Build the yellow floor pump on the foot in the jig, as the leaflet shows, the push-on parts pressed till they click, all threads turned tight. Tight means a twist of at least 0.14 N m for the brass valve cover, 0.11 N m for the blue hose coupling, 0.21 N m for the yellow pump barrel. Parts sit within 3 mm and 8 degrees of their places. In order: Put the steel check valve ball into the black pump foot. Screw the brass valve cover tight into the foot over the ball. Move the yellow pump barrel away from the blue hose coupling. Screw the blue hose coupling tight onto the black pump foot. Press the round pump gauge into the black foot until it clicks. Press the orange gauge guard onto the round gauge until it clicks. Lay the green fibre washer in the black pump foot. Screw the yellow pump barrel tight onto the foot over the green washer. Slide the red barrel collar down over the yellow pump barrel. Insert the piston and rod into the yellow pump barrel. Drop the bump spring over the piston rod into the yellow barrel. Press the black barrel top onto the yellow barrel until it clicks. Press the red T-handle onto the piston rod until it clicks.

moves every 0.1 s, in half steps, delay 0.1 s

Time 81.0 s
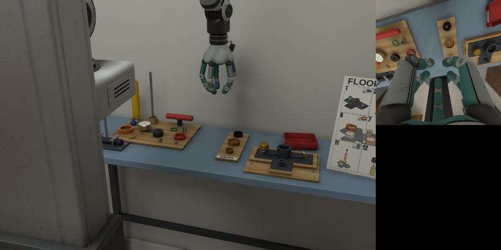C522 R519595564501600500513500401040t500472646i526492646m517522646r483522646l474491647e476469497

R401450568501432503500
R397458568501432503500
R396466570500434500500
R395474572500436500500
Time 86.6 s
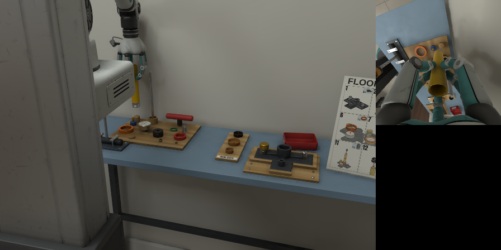C522 R444597612500600500600500502025t500479646i520493646m512517646r488516646l480494646e439491522

R519476393
R522494383
R522516379499502502500
R521534380
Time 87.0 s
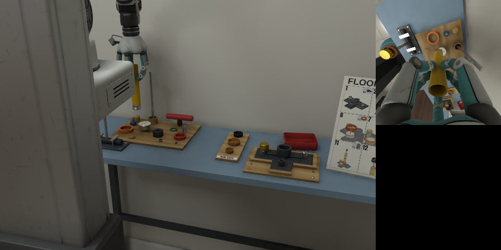C522 R448594589500600501600500501025t500479646i520493646m512517646r488516646l480494646e441469510

R520550387
R521562394
R517566410498502499500m490484489r511485490l518504490
R514562430
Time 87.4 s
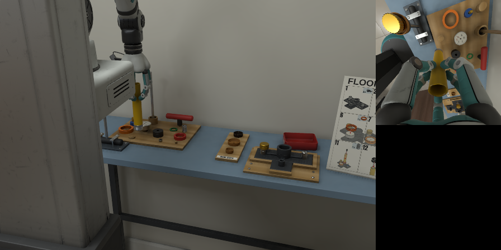C522 R452606565499600500600501500025t500479646i520493646m512517646r488516646l480494646e444462504

R510550455
R506534476
R503516490
R500504496
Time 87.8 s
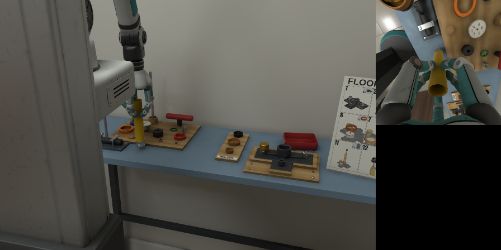C522 R454616558500600500600500499025t500479646i520493646m512517646r488516646l480493646e446465506

hold
R501498498
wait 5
R501498498
R501502498
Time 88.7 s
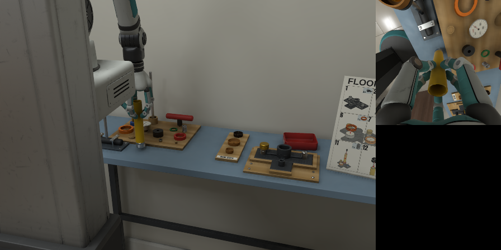C522 R453616557500600500600500499025t500479646i520493646m512517646r488516646l480493646e446466507

R500506500499500502500
R500508500
R503508499t500514493i483506491m491484490
R502508496
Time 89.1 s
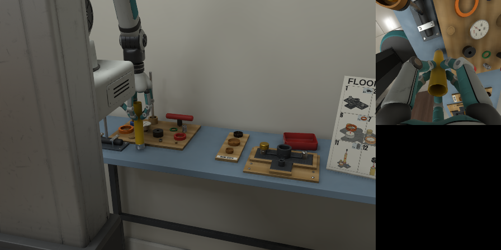C522 R453618558499600499600501499025t500479646i520493646m512517646r488516646l480493646e446467508

R502506496
R501506498
R501508498
R501498498
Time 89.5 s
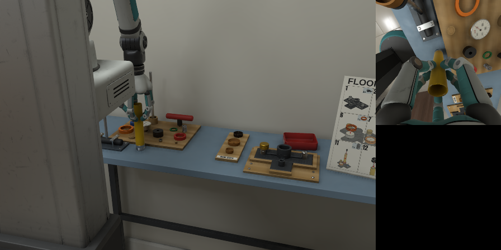C522 R453619558499600499600501499025t500479646i520493646m512516646r488516646l480494646e446468508

hold
hold
hold
R502498496
Rt500514492r510486490l518503490
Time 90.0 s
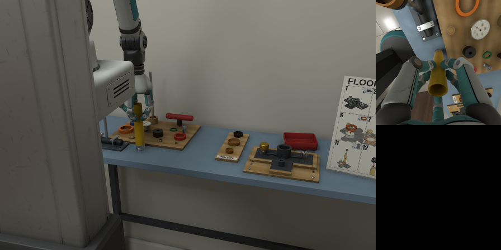C522 R453619558499600499600501499025t500479646i520493646m512516646r488516646l480494646e446468508

Rt500494500i503499500m502503500r498503500l497499500
Rt500495499
Rt500495499i503499500m505507503l496500500
Rt500497500i504499500m505507503r498503500l496500500
Rt500500501i502499500m505507503r498503500l496499500
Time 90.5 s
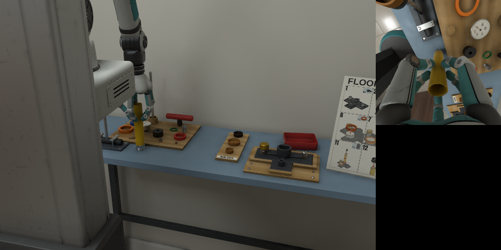C522 R453619558499600499600501499033t500474645i523492646m515520647r487518646l477493646e446468508

Ri501500500m505507502l498499500
Rt500501501m505507502r499501501l500499501
Ri500501501m505507502
Rm505507502
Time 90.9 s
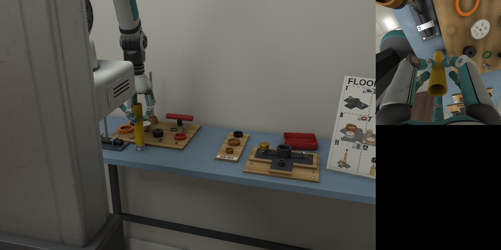C522 R453619558499600499600501499042t500474646i525491646m521528650r485521646l474492646e446468508

Rm505507501
Rm505507501
Rm505507501
Rm505507500
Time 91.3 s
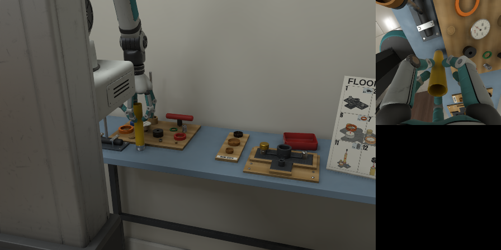C522 R453619558499600499600501499049t500474647i525492647m527536652r484521647l475492647e446468508

R501496498m507510499
R501484498m507509499
R502466496m507510499
R500440496m507510498
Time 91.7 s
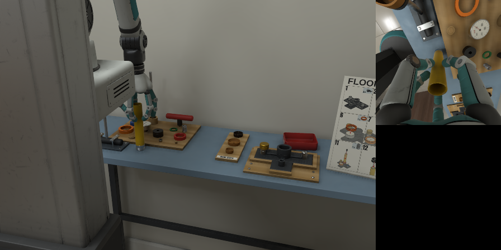C522 R453618558499600499600501499058t500474647i525492647m534547652r484521647l475492647e446467508

R500418500502496501500m506509498
R499404506502488501500m506509497
R497408514500482500500m506508497
R492434532498478499500m505507497
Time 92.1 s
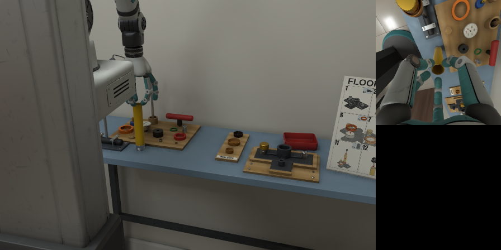C522 R453602558499600500600501503066t500474647i525492647m542557650r484521647l475492647e445457499

R489470548498474499500
R484510566500466500500
R481540580502458501500
R477558592500450500500
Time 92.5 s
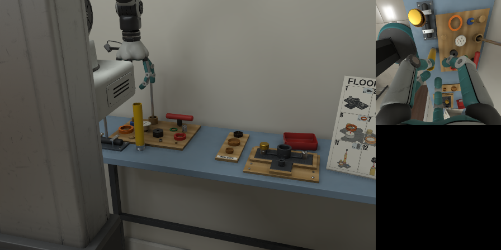C522 R451595569499600499597501523072t500474647i525492647m547564647r484521647l475492647e443458500

R474564597501452498500
R474568599503462499500
R474570597502474501500
R477576592
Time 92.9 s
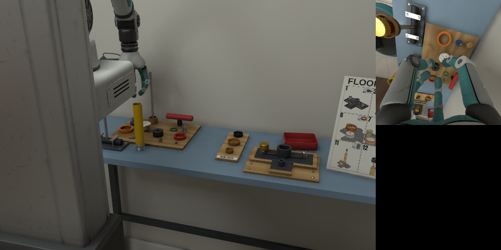C522 R445609590500600499584500554072t500474647i525492647m547564647r484521647l475492647e440477515

R479582579
R486584553
R494574529
R499552511
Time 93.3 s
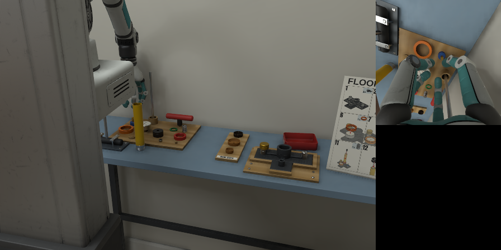C522 R441626607500600498581501558072t500474647i525492647m547564647r484521647l475492647e438503525

R502530501
R501512498
hold
hold
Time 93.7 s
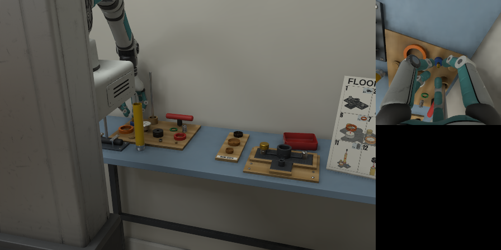C522 R441634608500600499581501558072t500474647i525492647m547564647r484521647l475492647e438511527

hold
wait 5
R502506496
R500516496
R500530496
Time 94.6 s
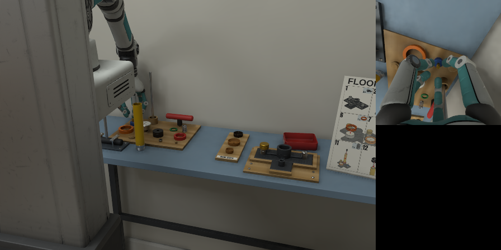C522 R441636608500600499582501558072t500474647i525492647m547564647r484521647l475492647e438511527

R501538498
R501534498
R501522498
R501508498
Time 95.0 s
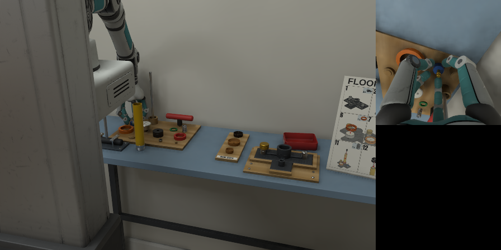C522 R441643608500600499582501558072t500474647i525492647m547564647r484521647l475492647e438518527

hold
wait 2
Rt500506501i496501500r503497500l504502500
hold
Rt500507500i496501500r503497500l504502500
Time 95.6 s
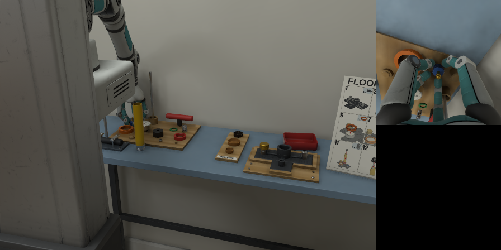C522 R441644608500600499582500558071t500475647i524492647m547564647r485520647l476492647e438519527

Rt500506499i496501500r503496500l504501500
Ri496502500l504501500
Ri495502500r502496500l504501500
Rt500503499r502496500l504501500
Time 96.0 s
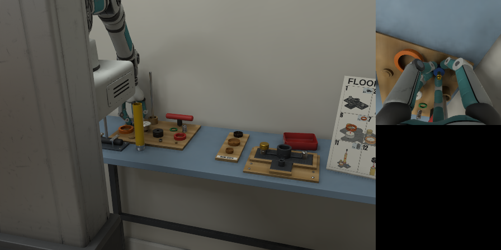C522 R441644608500600499582500558063t500482647i519494647m547564647r488517647l480494647e438519527

Rt500504499i494502499
Rt500505498i493502497r502495499l505501499
Rt500506497i491503496r503494498l506502498
R502500496r504493497l507502498
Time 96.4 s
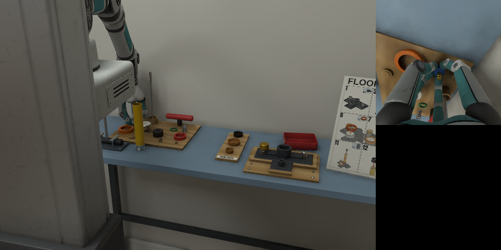C522 R441644608500600499582500558062t500484647i518495648m547564647r488517649l483494648e438519527

R502500496502500501500t500505497i491502496r505491496l507502497
hold
hold
R501492498
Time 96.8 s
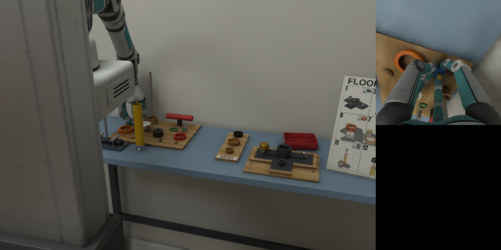C522 R441644608500600500582500558061t500485646i518495648m547564647r488516649l484495647e438518527

R501482498
R501468498
R501456498
R501462498
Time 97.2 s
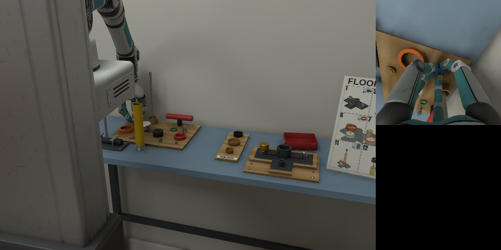C522 R441639608500600500582500558061t500485646i518495648m547564647r488517649l484495647e438515527

R502474496
R502486496
hold
R501498498
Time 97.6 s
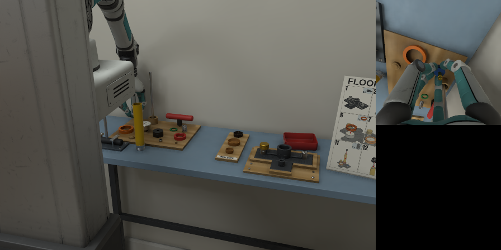C522 R441635608500600500582500558061t500485646i518495648m547564647r488517649l484495647e438510527

hold
R501496498t500499501i497500499m499499500r503495498l502500499
R502484496m497496500
R503468495500498500500t500499500
